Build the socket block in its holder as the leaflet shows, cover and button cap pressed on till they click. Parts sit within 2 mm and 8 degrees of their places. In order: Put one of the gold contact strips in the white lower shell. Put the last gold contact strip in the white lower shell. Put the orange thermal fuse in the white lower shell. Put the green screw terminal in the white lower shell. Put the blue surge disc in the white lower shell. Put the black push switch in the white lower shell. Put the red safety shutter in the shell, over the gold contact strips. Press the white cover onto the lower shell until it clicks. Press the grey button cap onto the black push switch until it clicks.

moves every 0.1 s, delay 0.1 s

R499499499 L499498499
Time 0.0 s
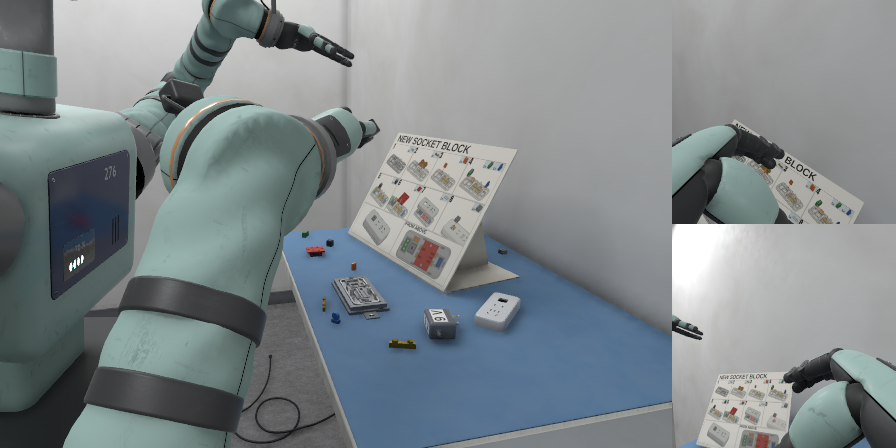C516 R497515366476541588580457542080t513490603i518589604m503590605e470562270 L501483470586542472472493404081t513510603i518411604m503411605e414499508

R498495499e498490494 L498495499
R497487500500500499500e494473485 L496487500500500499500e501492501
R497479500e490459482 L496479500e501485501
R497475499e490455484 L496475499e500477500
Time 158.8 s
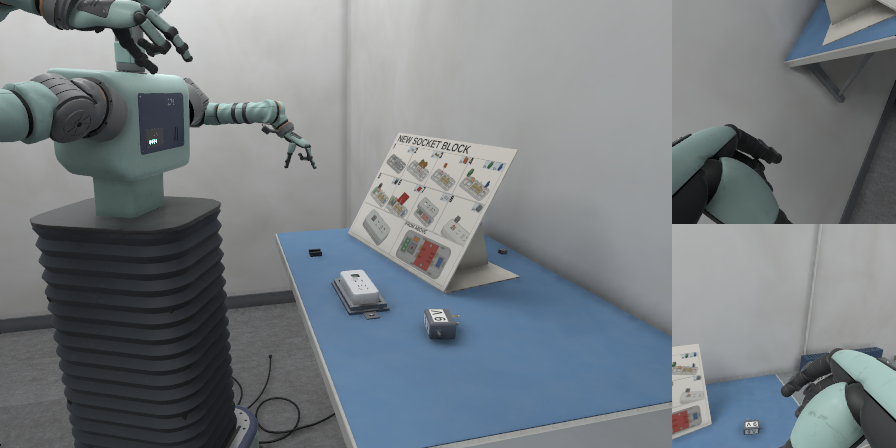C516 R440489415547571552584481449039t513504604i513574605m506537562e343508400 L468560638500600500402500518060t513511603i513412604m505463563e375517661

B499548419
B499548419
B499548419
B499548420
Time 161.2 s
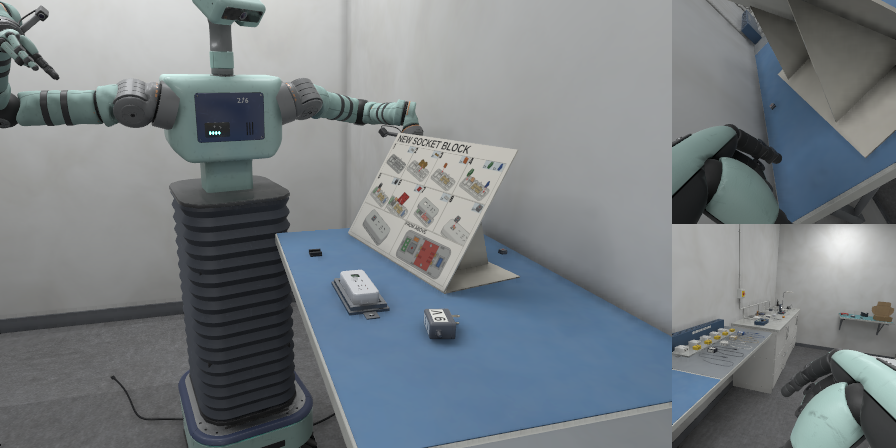C516 R365489470570572496513482403039t513504604i513574605m506537562e292508537 L556560588500600500453500588060t513511603i513412604m505463563e516517675

L506499490500501500500t500494501i500506501
L511500480500502500500t500491499i500511494
L515500471500504499500t500488495i500510491
L518500465501507498500t500487488i500508488
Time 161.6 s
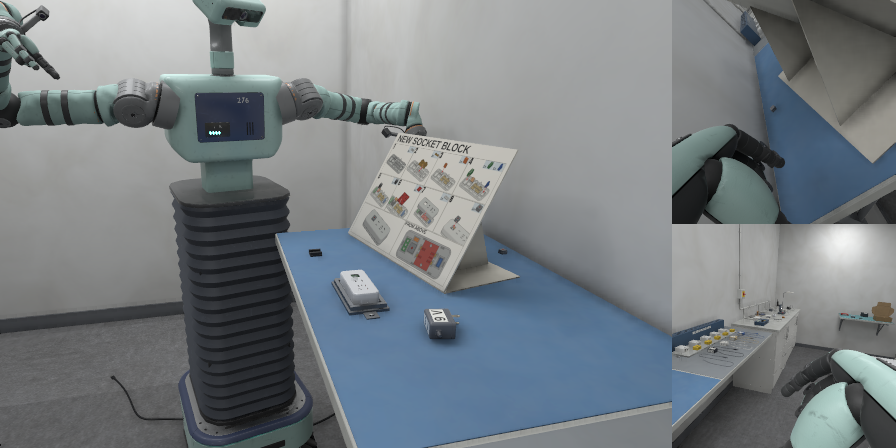C516 R365489470570572496513481403039t513504604i513574605m506537562e292508537 L559560583500600500454500589051t513505604i513420606m505463563e520516671

L520500462501509498500t500488488i500507489
L519500462500511497500t500489491i500510494
L519500463500511496500t501489496i501510497
Re499500500 L519499463501511496500t501491498i501509499e521494463
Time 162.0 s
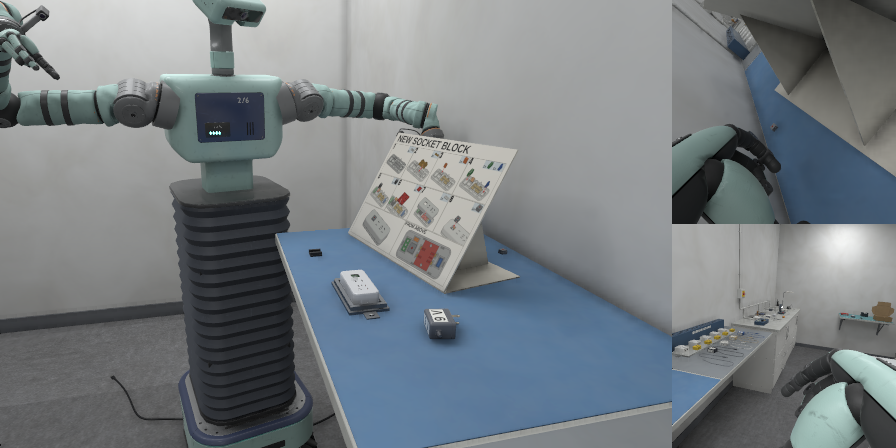C516 R365489470570572496513482403039t513504604i513574605m506537562e292508537 L568561567503600502466499594029t513490592i513433592m505463563e533511657

Re499500500 L519499463500509495500t501495499e518504463
L518499463500507495500i501505500e514516464
L518502463500504494500t500496500
L517506463500501494500t500499500
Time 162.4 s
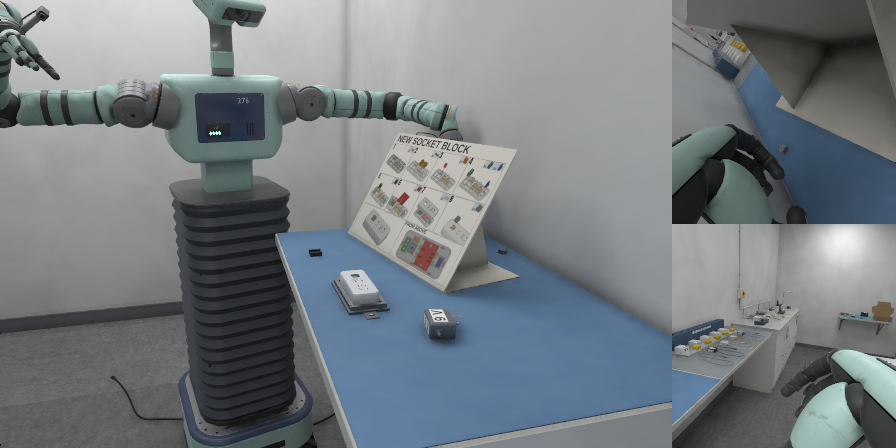C516 R365489470570572496513482403039t513504604i513574605m506537562e292508537 L577561551509600503479499598017t514482590i514442591m505463563e542512640

L516511464501497494500t500497500i500501500
L515514464501494494500t500500499i500503499
L514517465500492493500t500492497i501509496m500500498
L514520466501490493500t500499500i500501500m500500499
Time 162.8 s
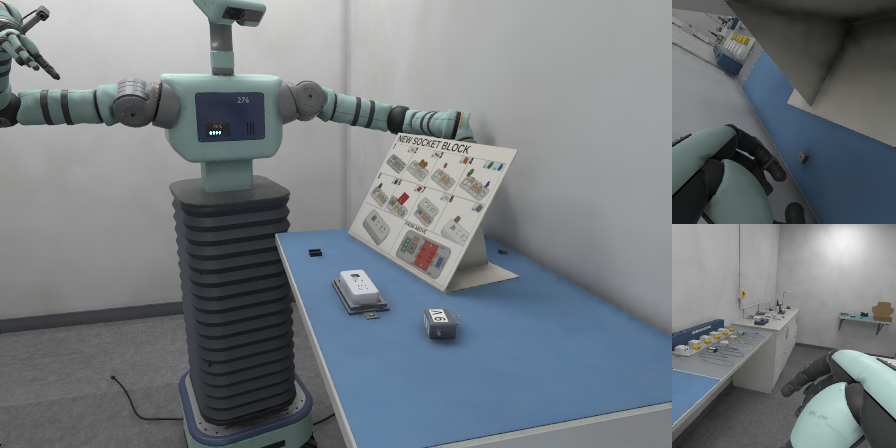C516 R365489470570572496513482403039t513504604i513574605m506537562e292508537 L586566535517598505476499597013t514479590i515444592m505463563e545523623

L514522468501489493500i499497501m500500501
L513523469501490493500t500502502i499495502m500500501
L512524470502491493500
L511524471502493493500
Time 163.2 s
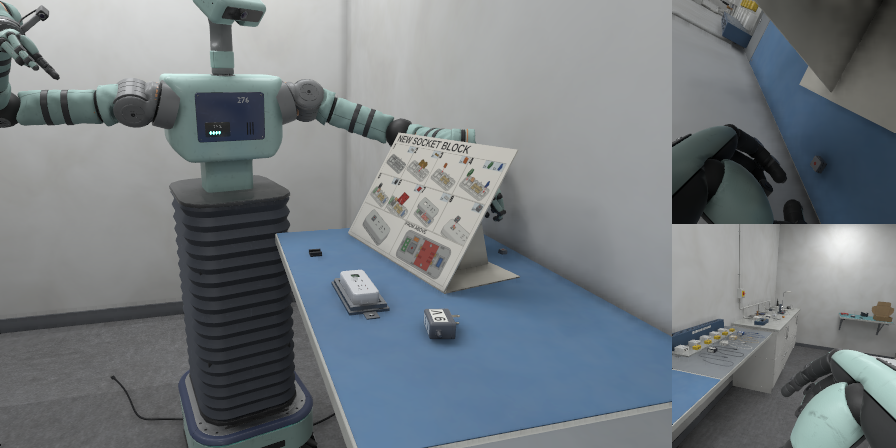C516 R365489470570572496513482403039t513504604i513574605m506537562e292508538 L593576521525596511461500592011t514477590i514444591m505463562e544531605

L509520477502497494500
L506514484501499496500
L501507492
hold
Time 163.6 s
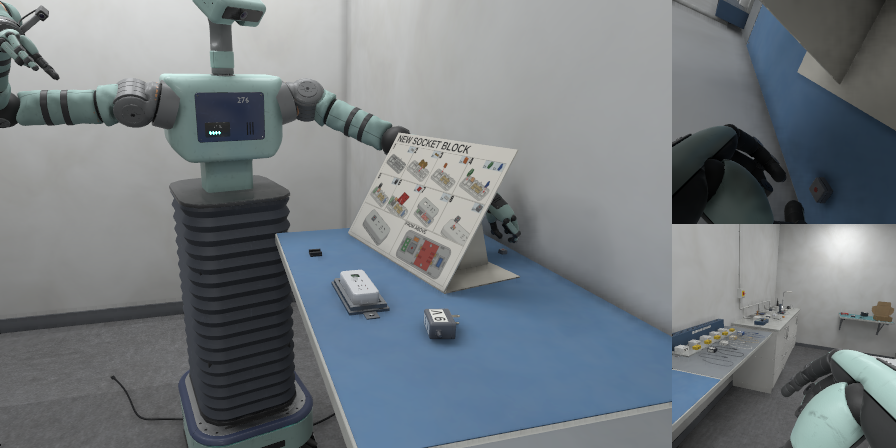C516 R365489469570572496513482403039t513504604i513574605m506537562e292508538 L599585511531594516455500589011t514477591i514444592m505463562e539535589

hold
L500499501
hold
hold
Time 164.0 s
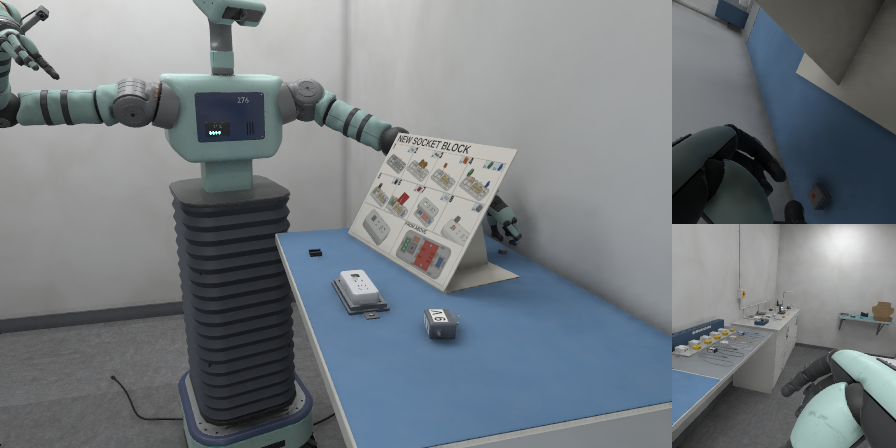C516 R365489470570572496513482403039t513504604i513574605m506537562e292508538 L598586511532593516455500589011t514477591i514444592m505463562e539535588

L499505502500502500500
L498511504500504500500
L498512504
L499509502500501500500
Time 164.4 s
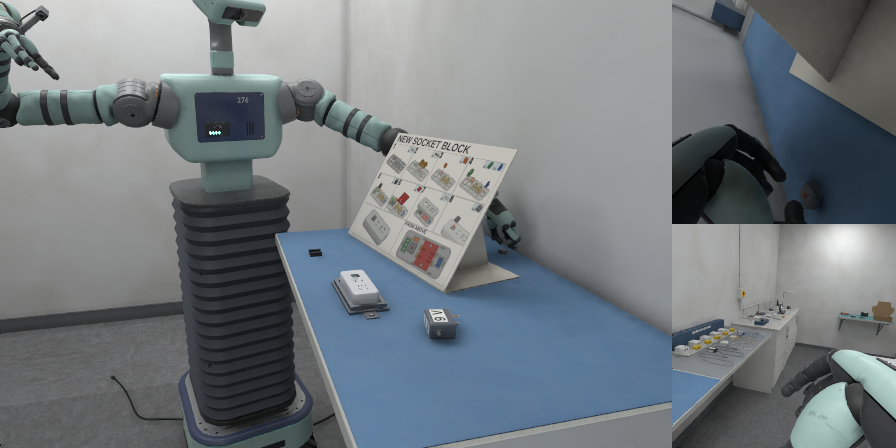C516 R365489469570572496513482403039t513504604i513574605m506537562e292508538 L598589511532593515458500591011t514477591i514444592m505463562e539536589

L499505501
hold
hold
Lt500497500i500503500
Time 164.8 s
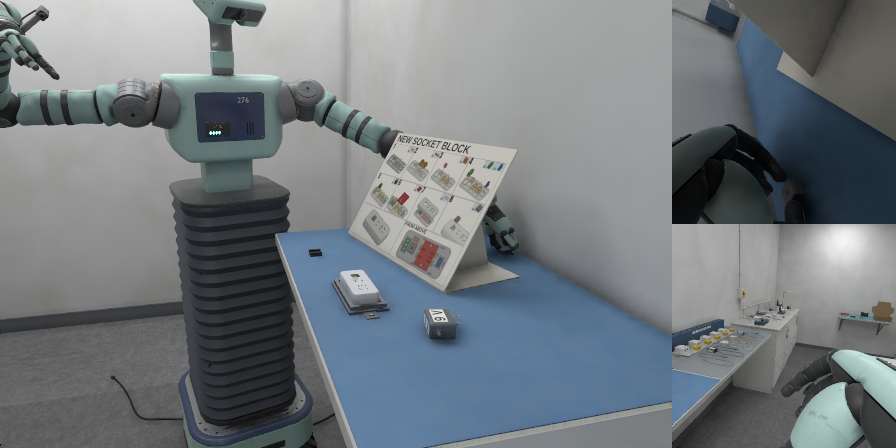C516 R365489469570572496513482403039t513504604i513574605m506537562e292508538 L598592511532593515459500591011t514477591i514444592m505463562e538537588

Lt501495500i501505500
hold
Li501505500
Li500505500
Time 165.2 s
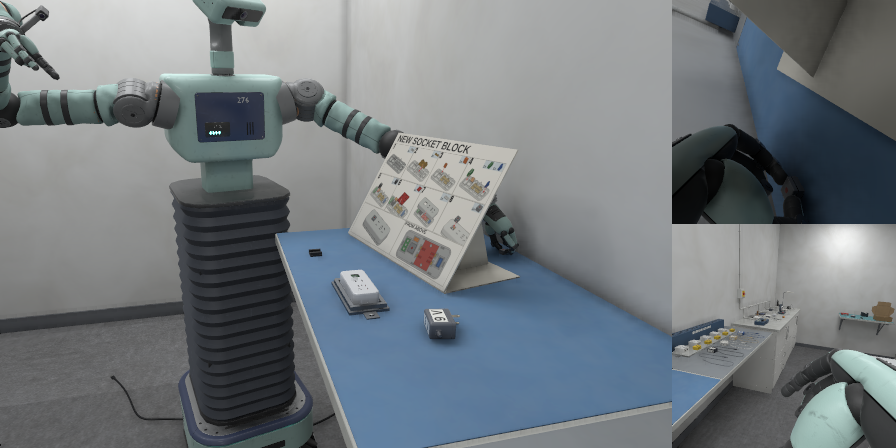C516 R365489470570572496513482403039t513504604i513574605m506537562e292508538 L598592511532593515459500591005t515473591i515448592m505463562e538537588

Lt500501499i500502499
Lt500499498i500503498m500500497
hold
Lt500495498i500504499
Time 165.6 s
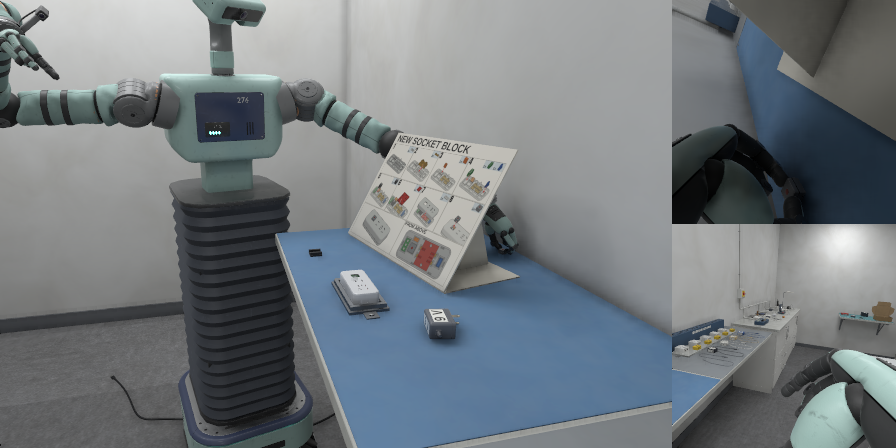C516 R365489470570572496513482403039t513504604i513574605m506537562e292508538 L598591511532593515459500591005t515474590i515450591m505463561e538537588

L500496501m500500497
L500493501
L499490501i501504498m500500497
L499487501m500500497
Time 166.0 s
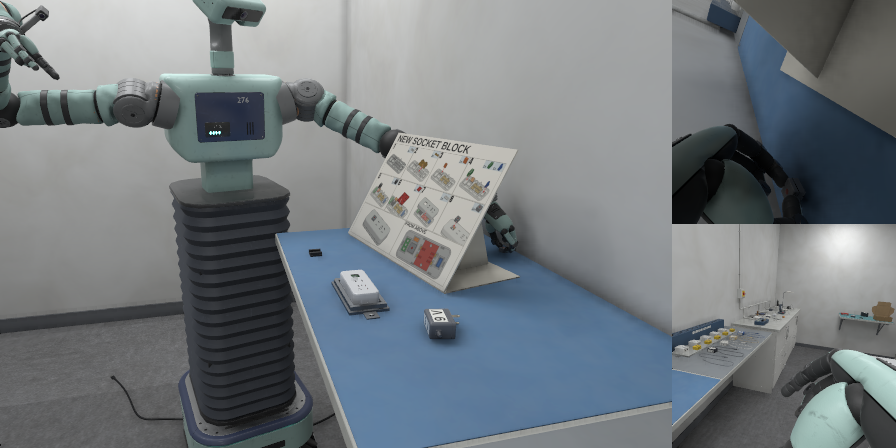C516 R365489470570572496513482403039t513504604i513574605m506537562e292508538 L598590511532593515459500591004t514474590i515450592m505463558e538537589

L500485501
L500484501
L500489501
hold
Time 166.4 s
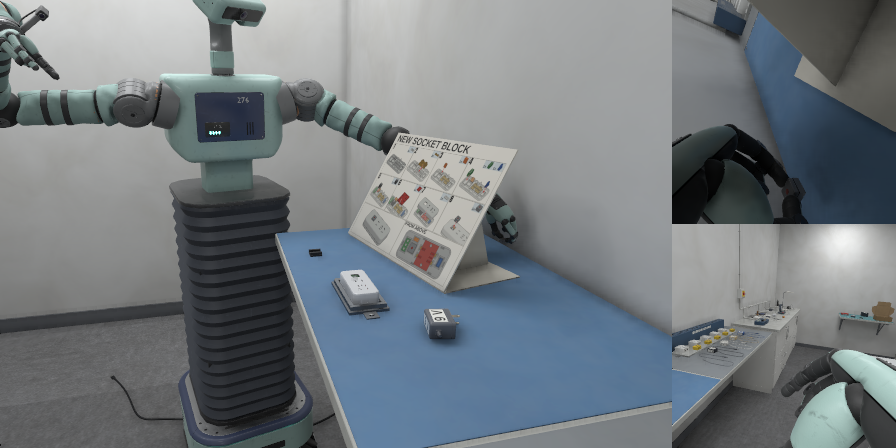C516 R365489470570572496513482403039t513504604i513574605m506537562e292508538 L598584511533593515459500591004t514474590i515450592m505463555e540535590

hold
hold
L495494511500504500500
L490489522500509500500
L486485533499512501500
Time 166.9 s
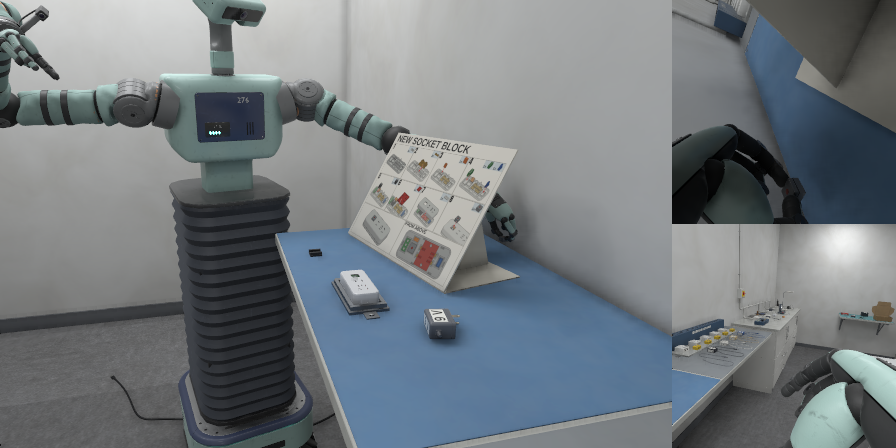C516 R365489469570572496513482403039t513504604i513574605m506537562e292508538 L597583513533593514461500592004t514474590i515450592m505463555e541535593

L484481539499514501500
L482476540500515501500
L482472538501515501500
L483466533501515501500
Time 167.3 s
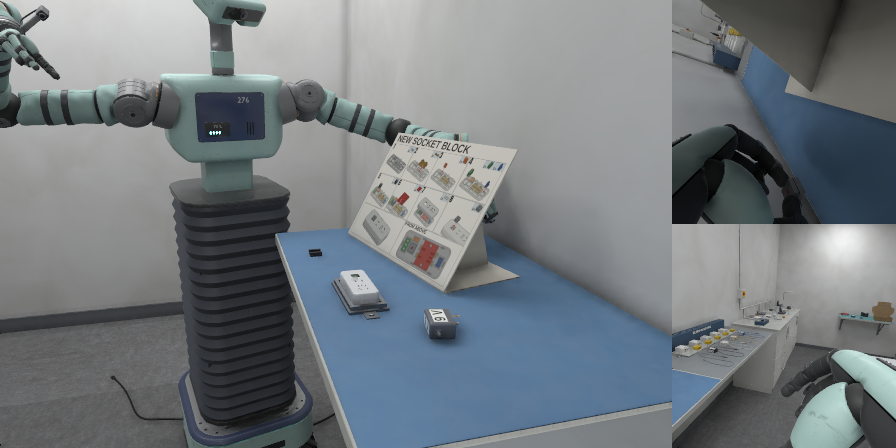C516 R365489470570572496513482403039t513504604i513574605m506537562e292508538 L590575528535593506480501598004t514474590i515450592m505463555e544529616

L484461527500514502500
L485457520500513502500
L488454514500513502500
L491451508501513502500
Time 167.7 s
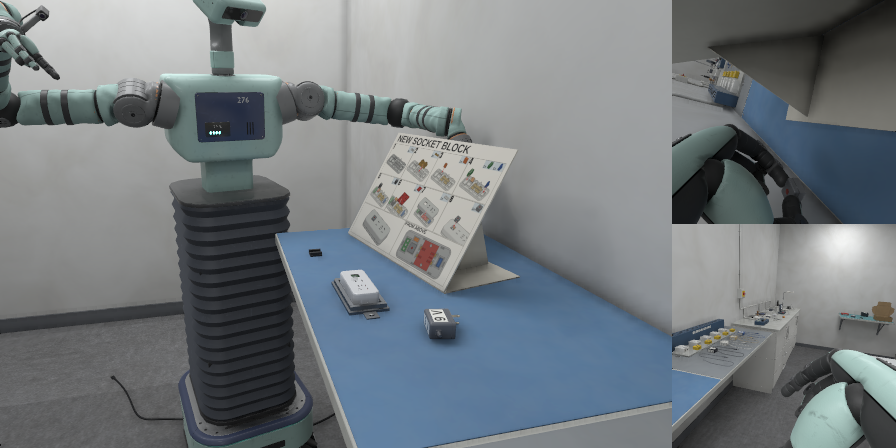C516 R365489470570572496513482403039t513504604i513574605m506537562e292508537 L583559539535594499501500600004t514474590i515450592m505463555e545514631

L492449502501512502500
L492450498500509501500
L492451496500505501500
L490451494500500500500
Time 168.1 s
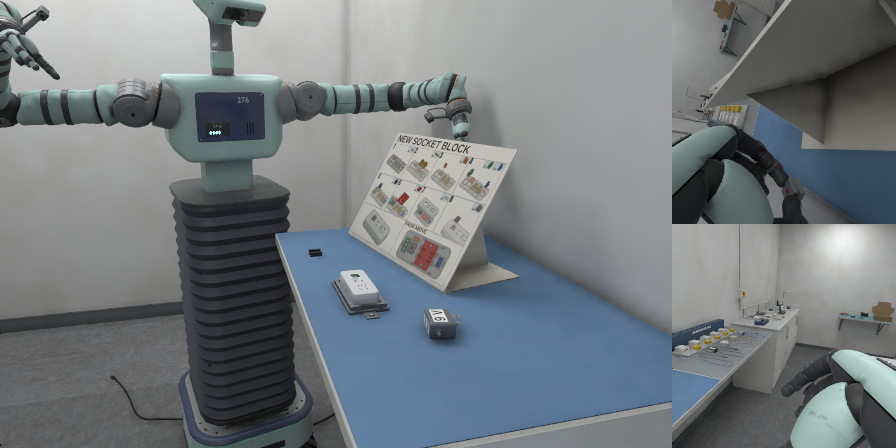C516 R365489470570572496513482403039t513504604i513574605m506537562e292508537 L579538540533594494518500598004t514474590i515450592m505463555e545503632

L488452492499495498500
L485455489499489497500t501497499m500499499
L482458486500485497500
L479465482500483496500
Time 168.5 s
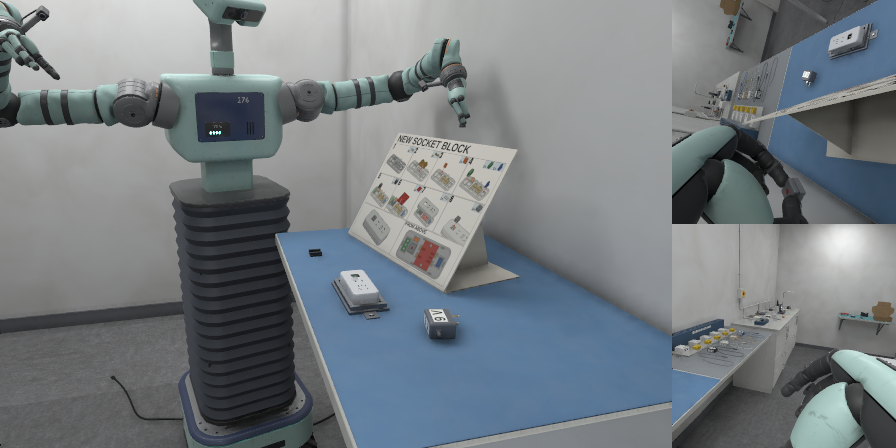C516 R365489470570572496513482403039t513504604i513574605m506537562e292508537 L574518536535594496511500599004t514474590i515450592m505463555e546495628

L476472479499482496500
L473478475499482496500
L470484471500483497500
L467490468500485498500
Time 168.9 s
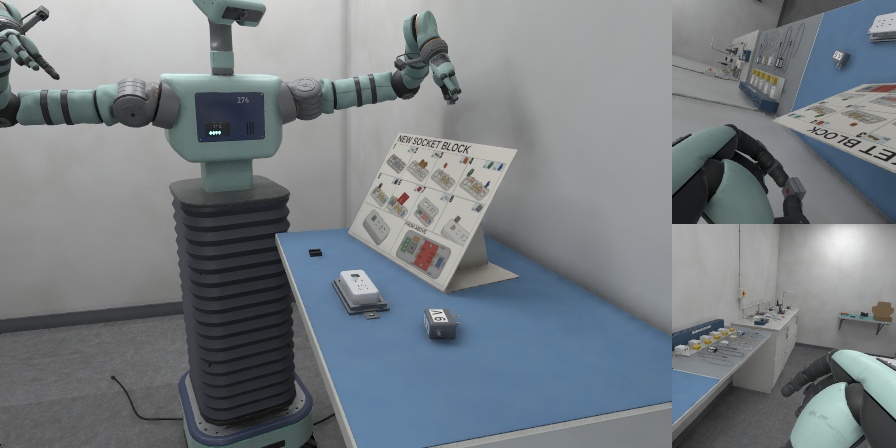C516 R365489470570572496513482403039t513504604i513574605m506537562e292508537 L564505526540591507484500599005t515474590i515450592m505462554e548493613

L465495467500487498500
L465500467500488499500
L466503467499489500500
L466507467499490500500
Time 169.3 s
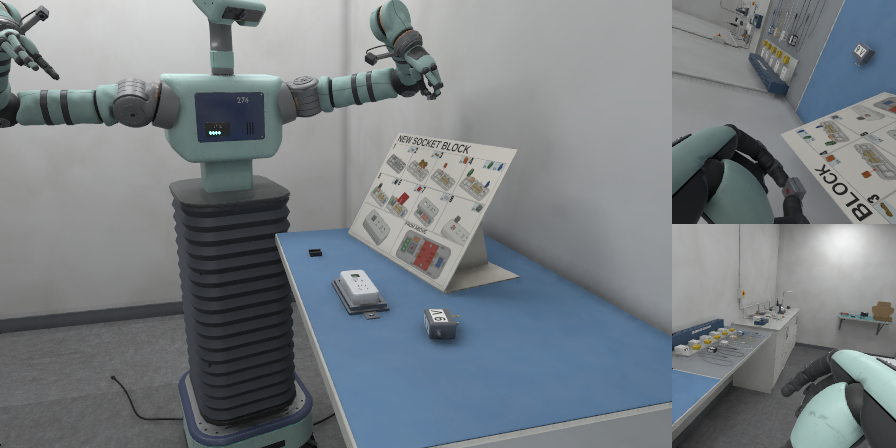C516 R365489469570572496513482403039t513504604i513574605m506537562e292508538 L550503511540590517463499593005t515474590i515450592m505462554e546491590

L467510467500490500500
L469514468500491500500
L470518469499493500500
L473522470499494500500e476510464
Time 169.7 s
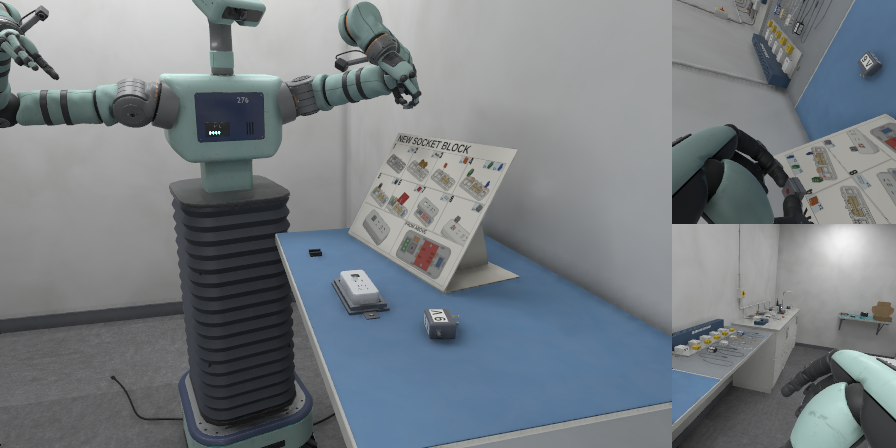C516 R365489469570572496513482403039t513504604i513574605m506537562e292508538 L535508495537590523449499586005t515474590i515450592m505462554e537489570

L475525471499495500500e476516467
L478530474499497500500
L481535476499498500500
L484537478499500500500
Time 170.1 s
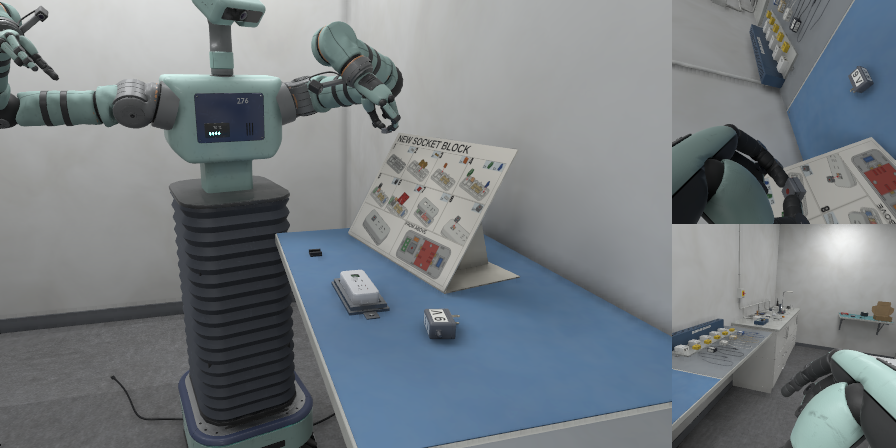C516 R365489469570572496513482403039t513504604i513574605m506537562e292508537 L524520481536590525443500582005t515474590i515450592m505462554e527495556

L486539480499503500500
L488541482499504501500
L490542483499505501500
L491543483499507502500
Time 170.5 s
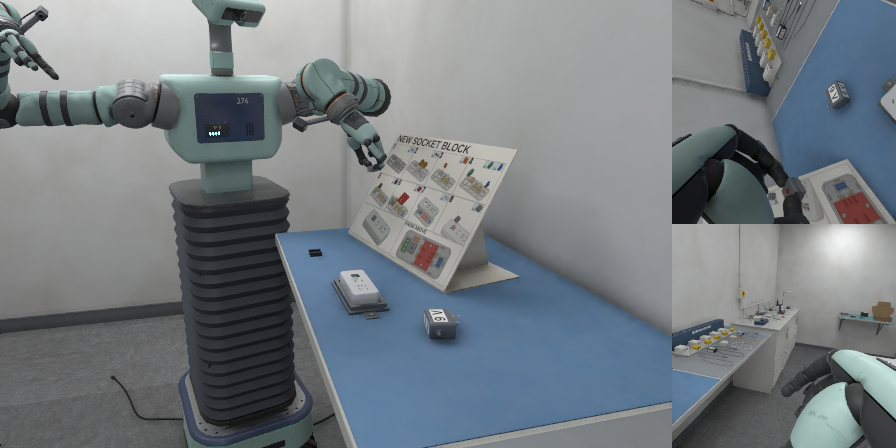C516 R365489469570572496513482403039t513504604i513574605m506537562e292508537 L517538471536590525444500583005t515474590i515451592m505462554e519504548

L491543484498508502500
L491543484498509502500
L491543484498511503500
L492542486498512503500
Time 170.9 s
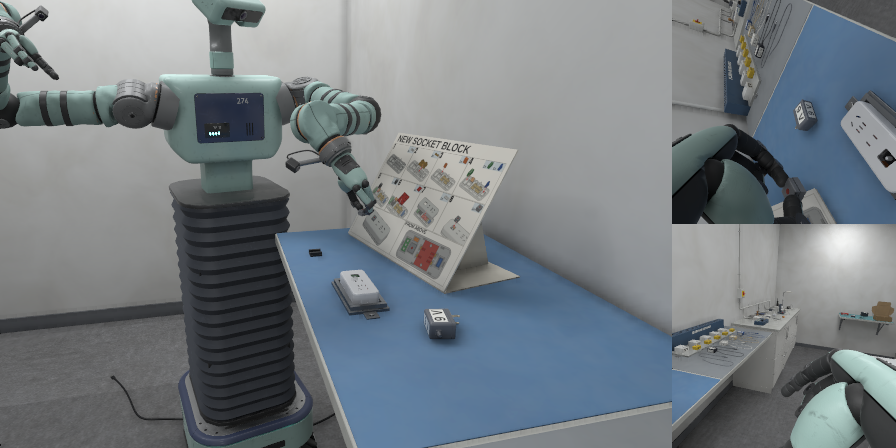C516 R365489469570572496513482403039t513504604i513574605m506537562e292508537 L513557462537591520453500589005t515474590i515451592m505462554e513514545

L493540488498513503500
L495533492499512502500e493513500
L499525497499509502500e496509501
L500513500
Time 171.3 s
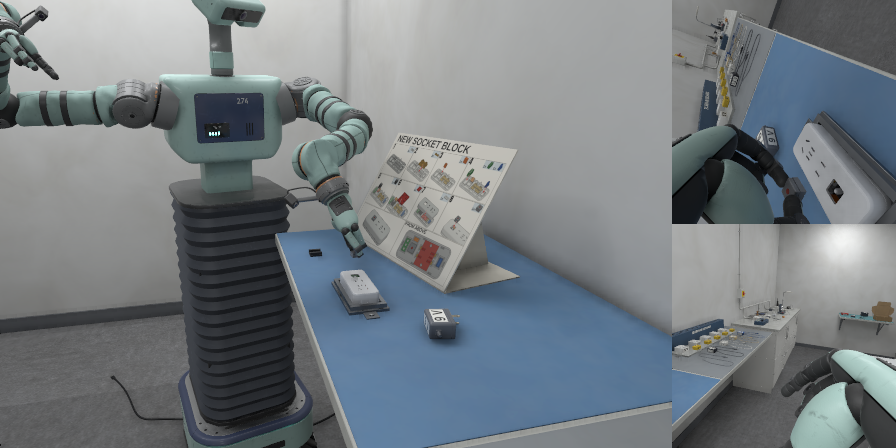C516 R365489469570572496513482403039t513504604i513574605m506537562e292508537 L510575456536592512470499595005t515474590i515451592m505462554e509522544

hold
hold
hold
hold
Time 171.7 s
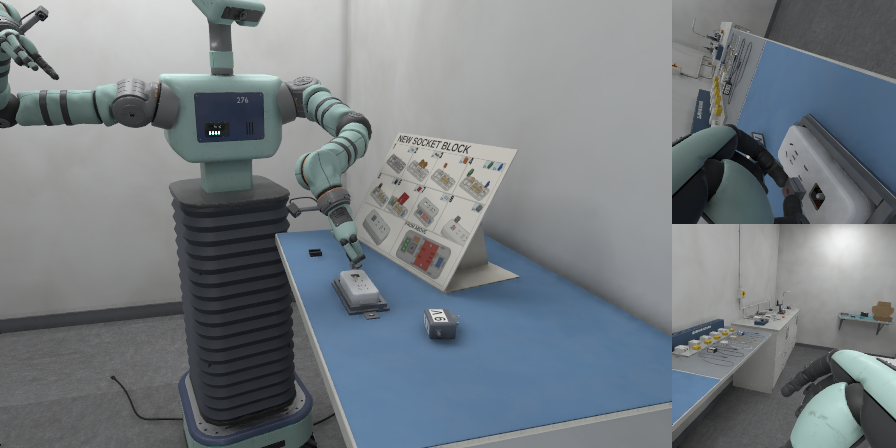C516 R365489469570572496513482403039t513504604i513574605m506537562e292508538 L509579456535593510473500596005t515474590i515451592m505462554e508523544

hold
L501498502
L501498503
hold
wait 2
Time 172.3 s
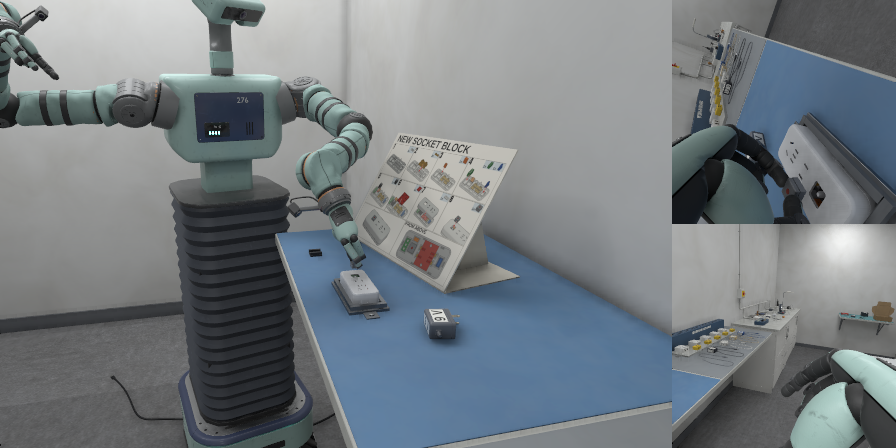C516 R365489469570572496513482403039t513504604i513574605m506537562e292508538 L510579456535593510473500596005t515474590i515451592m505462554e509524545

L501502502500501499500
L501506503500502499500
L501507503
L501505502500501500500
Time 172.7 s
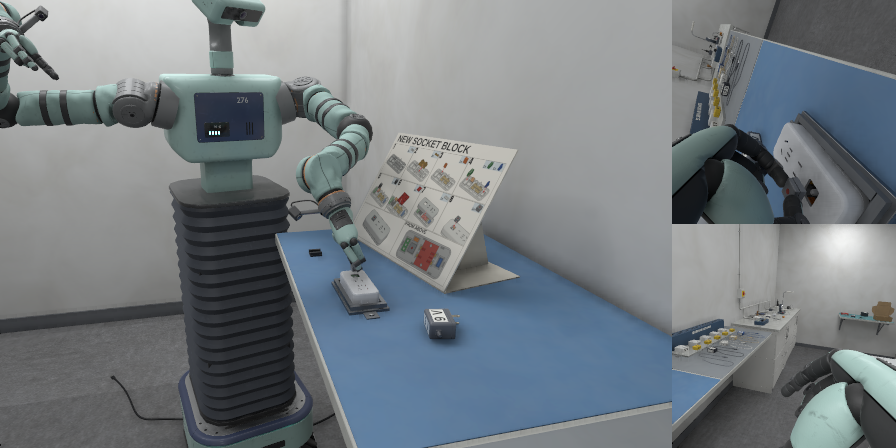C516 R365489469570572496513482403039t513504604i513574605m506537562e292508538 L510581456536593509475500597005t515474590i515451592m505462554e509524545

L501503502
hold
hold
hold
L500498502496500494500
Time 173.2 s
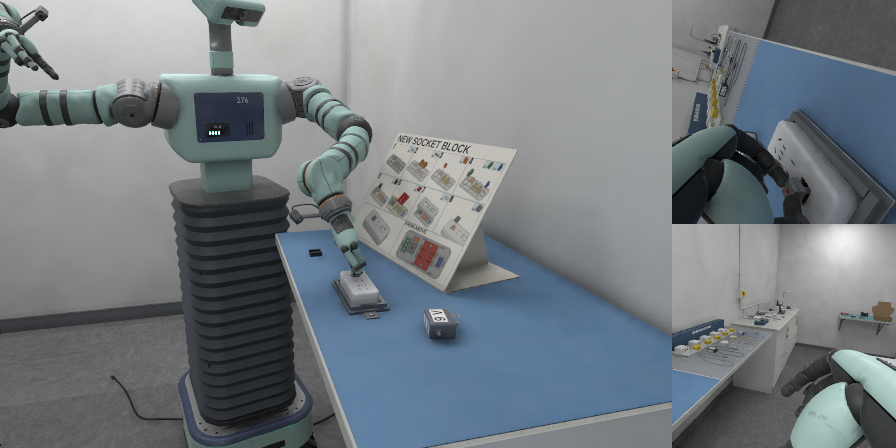C516 R365489469570572496513482403039t513504604i513574605m506537562e292508538 L510582456536593509476500597005t515474590i515451592m505462554e509525545

L499498502493500488500
L499499502492499486500
L498500502492500487500
L498501502495500492500
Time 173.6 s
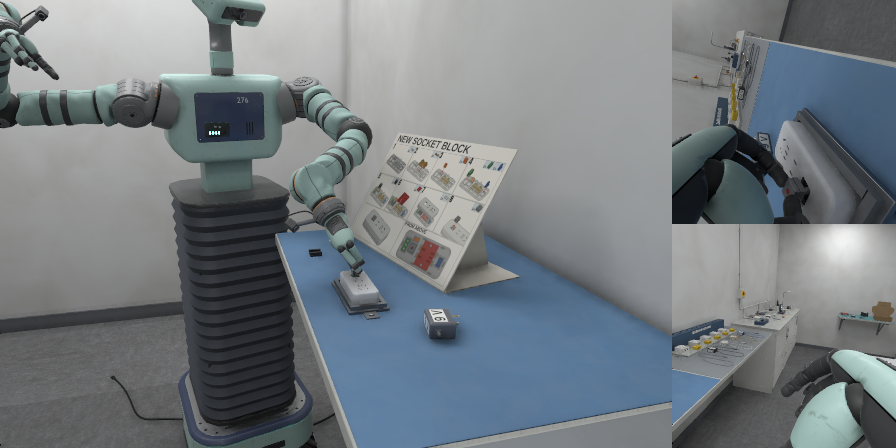C516 R365489469570572496513482403039t513504604i513574605m506537562e292508538 L510582456550587503476511596005t515474590i515451592m505462554e508527546

L500501502
L499500503
L498499503500500501500
L500499502502500504500
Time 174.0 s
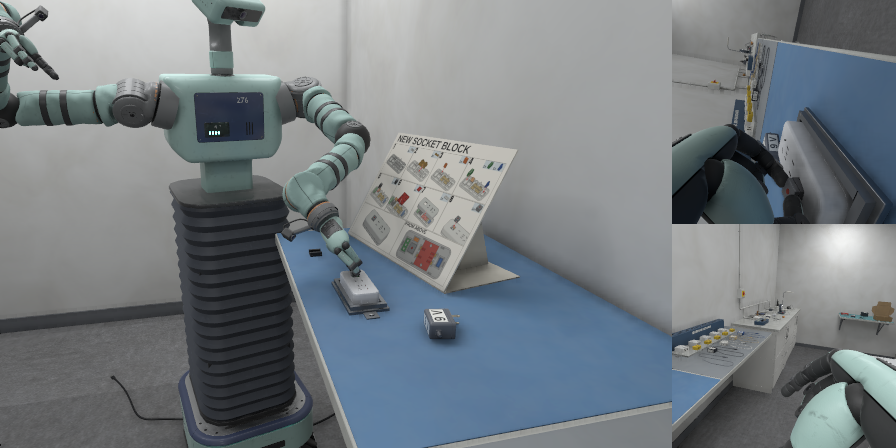C516 R365489469570572496513482403039t513504604i513574605m506537562e292508538 L509583457556583499477517596005t515474590i515451592m505462554e508529546

L501500501504500507500
L502500501505501509500
L503499501506501511500
L503499500506500510500
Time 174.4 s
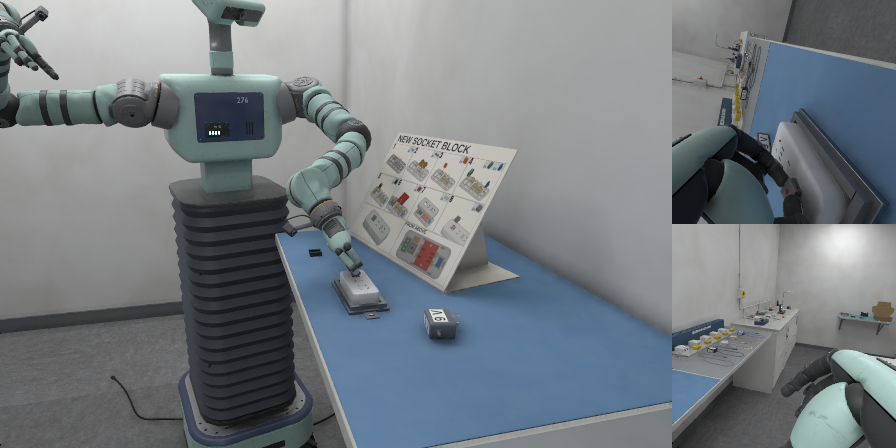C516 R365489469570572496513482403039t513504604i513574605m506537562e292508538 L509584457548588503476510597005t515474590i515450592m505462554e508528546

L502499500504500508500
L501498501502500505500
hold
hold
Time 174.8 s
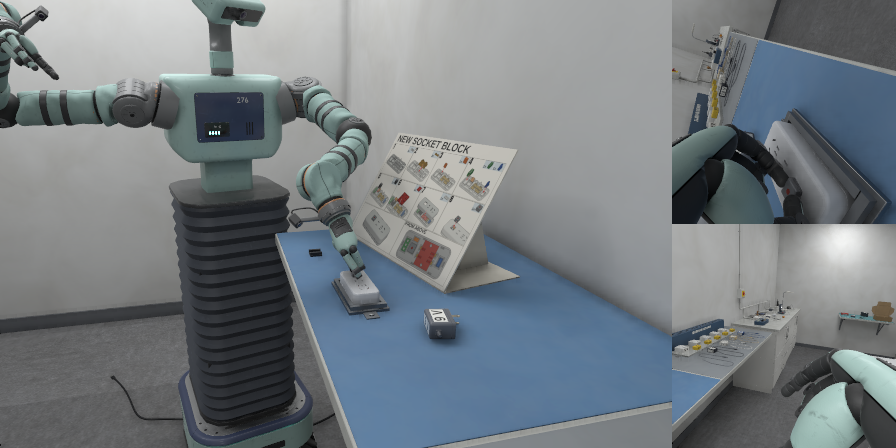C516 R365489469570572496513482403039t513504604i513574605m506537562e292508538 L510584457537593509476500597005t515474590i515450592m505462554e508527546

Lt500498500
Lt500499500i500501499
Lt500501500i500499500
Li500498500
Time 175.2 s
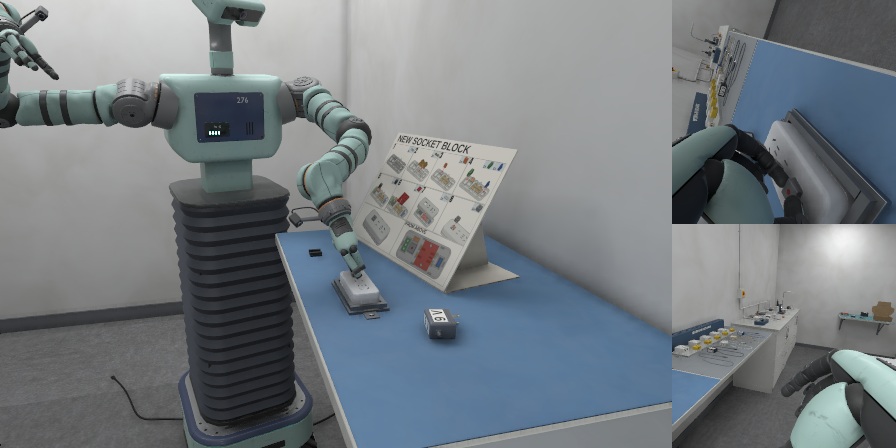C516 R365489469570572496513482403039t513504604i513574605m506537562e292508538 L510584457536593509476500597005t515474591i515451592m505462554e508527546

Lt500502499i500498500
Lt500503500i500497500
Lt500503500
Lt500501500i500497500m500501503
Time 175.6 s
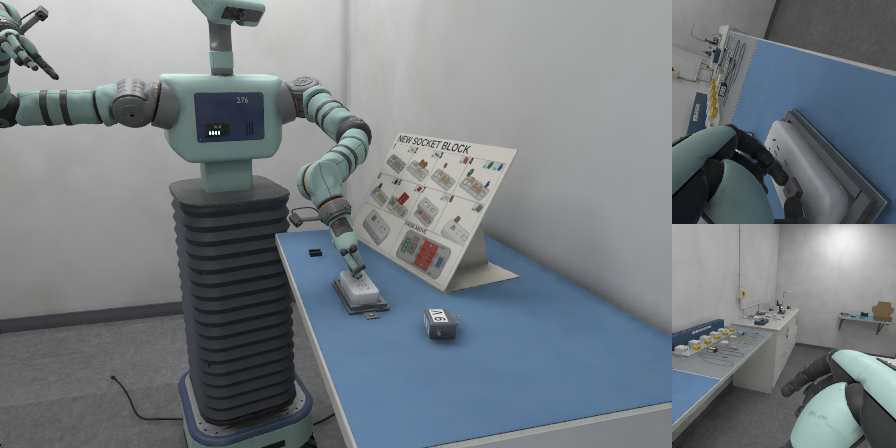C516 R365489469570572496513482403039t513504604i513574605m506537562e292508538 L510584457536593509476500597008t515476590i515448592m505462554e508527546

L501498501500500501500i499498500m500501505
L501497502498500507500m500501506
L501496502497500514500m500500505e513498506
L502497502496500517500e514498507
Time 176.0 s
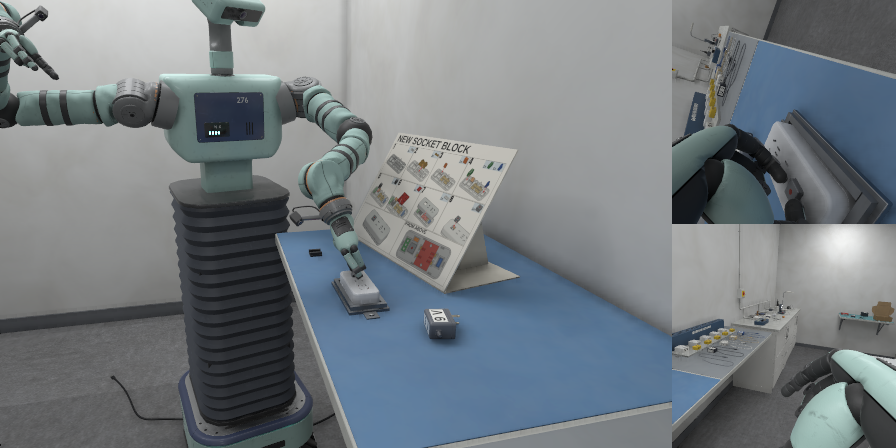C516 R365489469570572496513482403039t513504604i513574605m506537562e292508538 L510584456532594508475500597010t515477590i515445592m505464558e510527546

L502497502496500517500t499497500i500503500m500500502
L501497502496500517500t500495500i501505500
L501498502496500517500m500500501
L502499502496500517500t500497500i501505500
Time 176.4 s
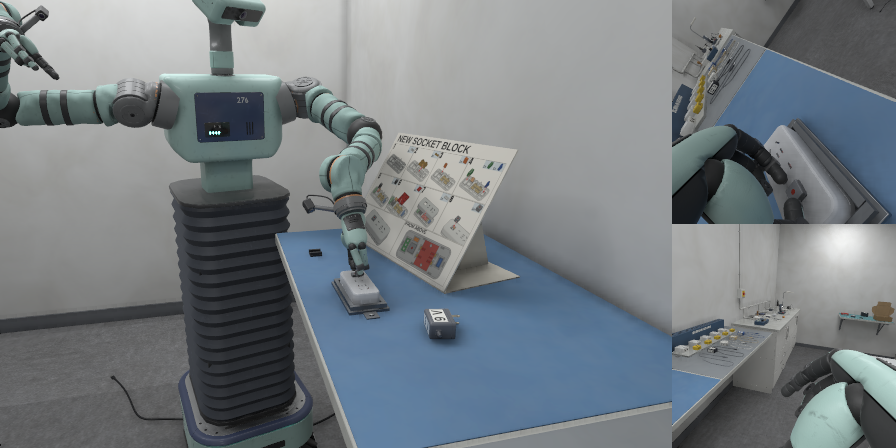C516 R365489469570572496513482403039t513504604i513574605m506537562e292508538 L509583456507600501475500597007t515475590i515447592m505464562e516527550

L501499501496500517500t500498500i500505500
L501499501496500517500i500505500
L501499502496500516500t500498500i501505500
L501499502498500510500t500497500i501505499
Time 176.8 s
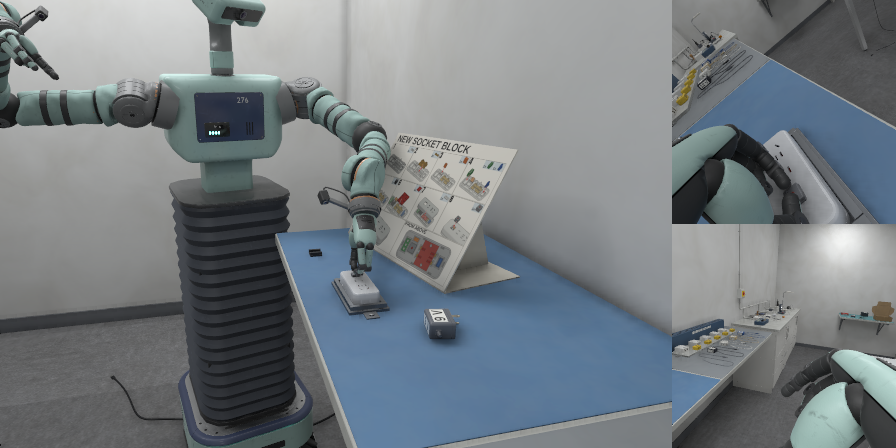C516 R365489469570572496513482403039t513504604i513574605m506537562e292508538 L509583456481598495475500597001t515472590i515453592m505464562e519530554

Lt500496500
Lt500496500
Lt500496500i500501500
Lt500496500
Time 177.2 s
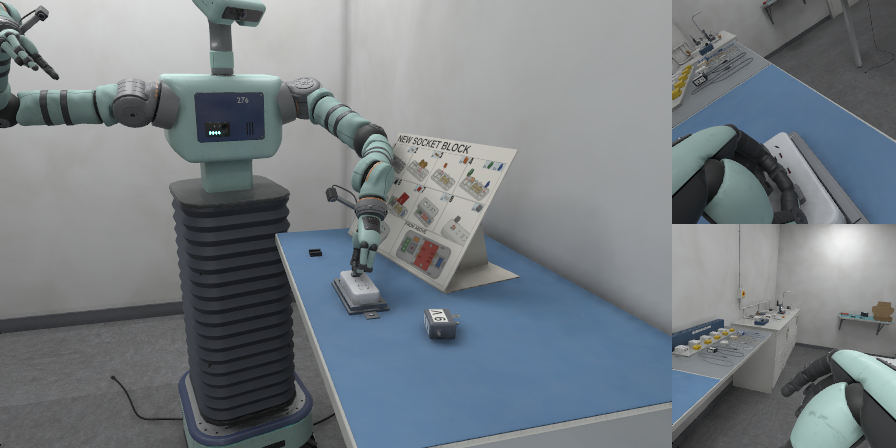C516 R365489469570572496513482403039t513504604i513574605m506537562e292508538 L509583456473596493475500597000t515468591i516457591m505464562e519531555

Lt500498500i499500500
Lt500498498i500503498m500500499
L501501502m500500498
L500504502m500500497
L500505501m500500497
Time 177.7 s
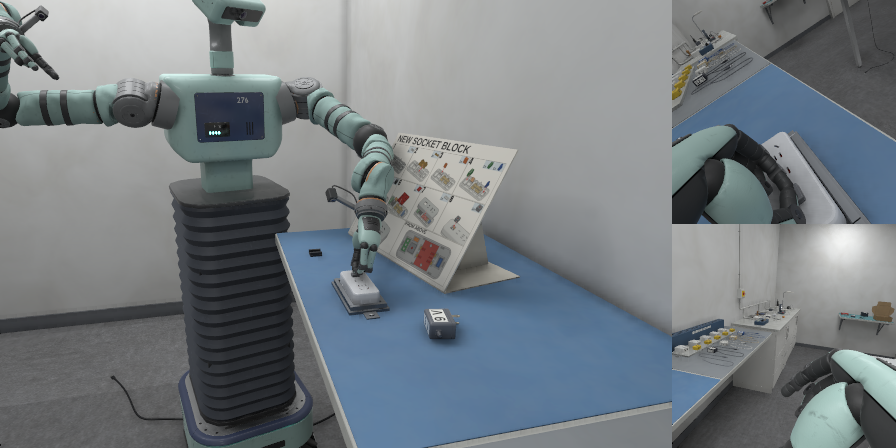C516 R365489469570572496513482403039t513504604i513574605m506537562e292508538 L509584456473596493475500597000t515467590i516457591m505463561e519531555

L500508501t501496499i501504498
L500510501t501492497i501507496m500500498
L500512501t501489495i502510494m500500497
L500513501i501509495
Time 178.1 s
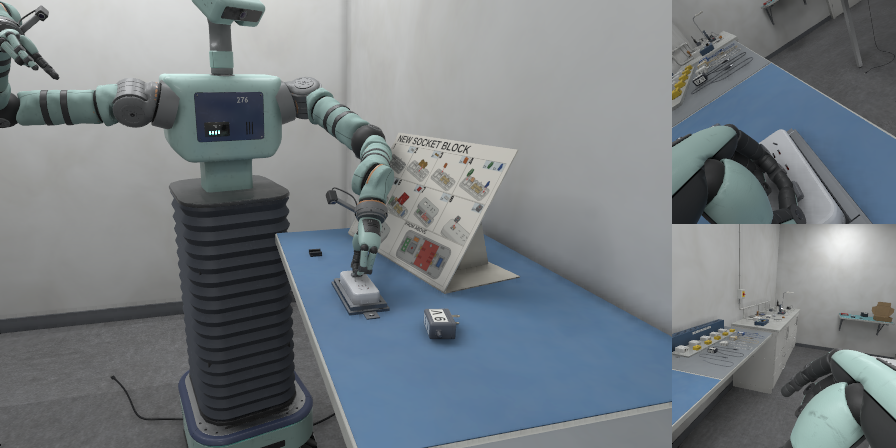C516 R365489470570572496513481403039t513504604i513574605m506537562e292508538 L509585456473596492475501597000t515466589i517458590m506463558e518532555

L500515501t501490496i501509496m500500497
L500516501
Lm500500498
Lm500499498
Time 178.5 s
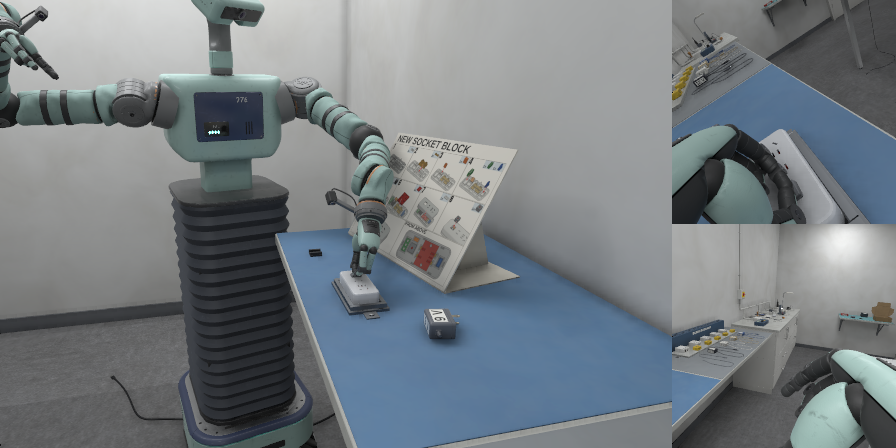C516 R364489471570571495513481403039t513504604i513574605m506537562e292508537 L508585456473596492475501597000t515467588i517459589m506463555e517532554

L501517501
hold
hold
hold
L501518501t500499502i500499502m500501509
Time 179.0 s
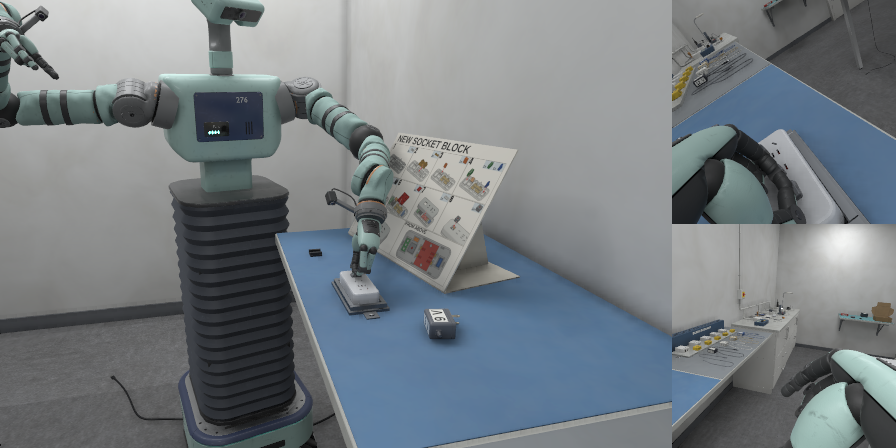C516 R364489471570571495513481403039t513504604i513574605m506537562e292508537 L508585456473596492475501597000t515467588i517459589m506462553e517532554

L501519501
L501520501
Li499500503
hold
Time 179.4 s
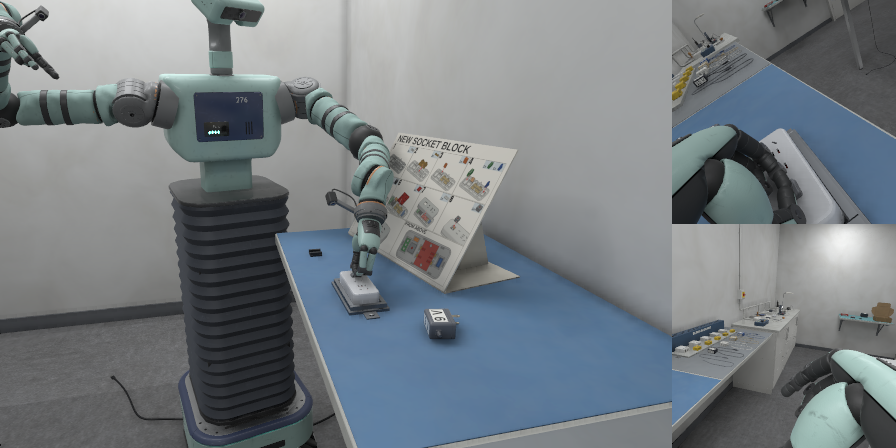C516 R364489471570571495513481403039t513504604i513574605m506537562e292508537 L509585456473596491475502597000t515466587i517458588m506463562e517532554

hold
L501521501t500501502i499499502
L501522501t501497500i500502500m500500498
Lt501493499i501505499m500500497
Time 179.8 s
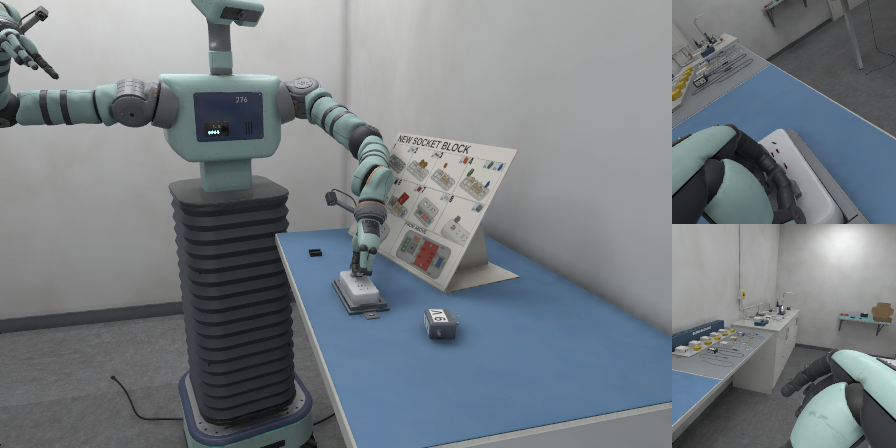C516 R364489471570571495513481403039t513504604i513574605m506537562e292508537 L508585456473596491475502597000t515467587i517458587m506463562e517532554

L501522501
L501522501m500500497
Lm500500497
hold
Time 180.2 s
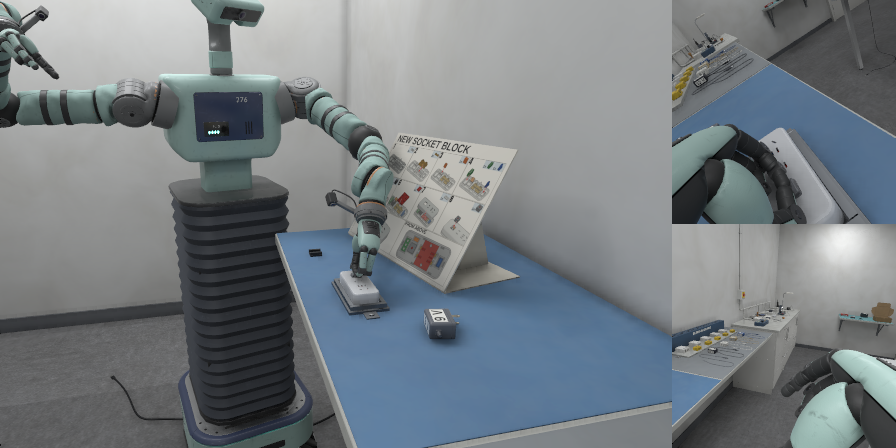C516 R364489471570571495513481403039t513504604i513574605m506537562e292508537 L509585456473596491475502597000t515467586i517458587m506463558e517533554

hold
L501511501m500500497
L501501502
L501500501t501494499
L501500501m500500498
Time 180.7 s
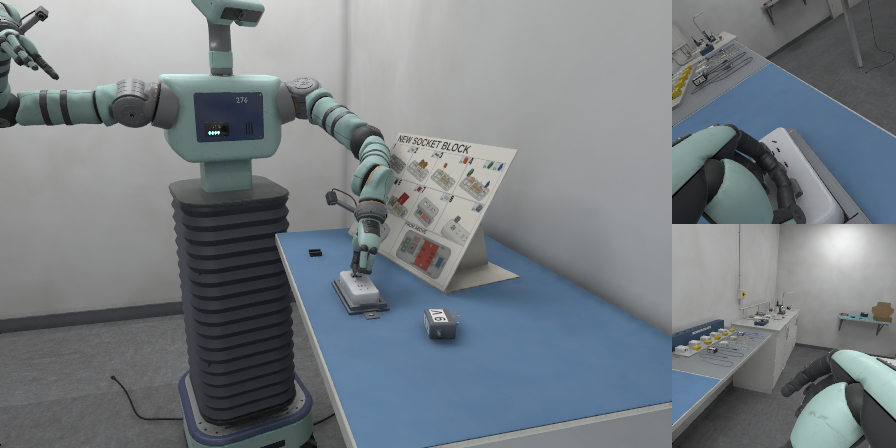C516 R365489470570572496513482403039t513504604i513574605m506537562e292508537 L509585456473596493475500597000t515466588i517458589m506463555e518532555

L500495502t501497499i500501499m500500501
L501489503t500504501i499494501m500500505
L508487504t500508502i498489502m500500507
L514490505t499508502i498490502m500499506
